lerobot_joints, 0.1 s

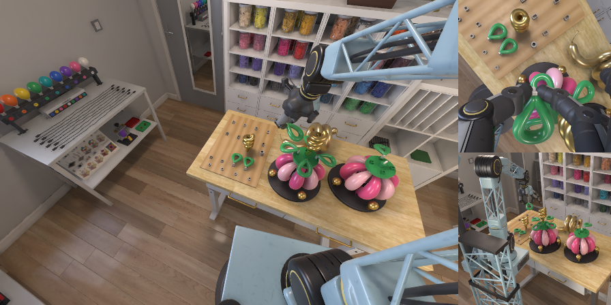R joints -24 -4 -13 125 3 42 57, 551 112 381, 28 11 -95, 66 -74 11, 2, tips 0 -14 175, 30 95 176, 0 11 178, -30 94 176. Torso joints 635. Base. Camera 12 220 848, 59 14 -79, 22 -97 0
{"j1.pos": -24.4, "j2.pos": -4.4, "j3.pos": -12.5, "j4.pos": 125.4, "j5.pos": 2.9, "j6.pos": 41.9, "j7.pos": 57.3, "grip.pos": 1, "thumb_x.pos": 0.0, "thumb_y.pos": -14.2, "thumb_z.pos": 175.4, "index_x.pos": 30.3, "index_y.pos": 94.8, "index_z.pos": 175.8, "middle_x.pos": 0.0, "middle_y.pos": 11.2, "middle_z.pos": 177.6, "ring_x.pos": -30.3, "ring_y.pos": 94.4, "ring_z.pos": 176.5, "t1.pos": 634.8, "forward.pos": 0.0, "left.pos": 0.0, "turn_left.pos": 0.0}

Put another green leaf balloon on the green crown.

{"j1.pos": -20.2, "j2.pos": -5.9, "j3.pos": -11.9, "j4.pos": 123.6, "j5.pos": -5.0, "j6.pos": 45.6, "j7.pos": 78.2, "grip.pos": 0, "thumb_x.pos": 0.0, "thumb_y.pos": -3.9, "thumb_z.pos": 171.2, "index_x.pos": 30.3, "index_y.pos": 95.4, "index_z.pos": 176.0, "middle_x.pos": 0.0, "middle_y.pos": -5.0, "middle_z.pos": 170.3, "ring_x.pos": -30.3, "ring_y.pos": 95.2, "ring_z.pos": 176.4, "t1.pos": 634.8, "forward.pos": 0.0, "left.pos": 0.0, "turn_left.pos": 0.0}
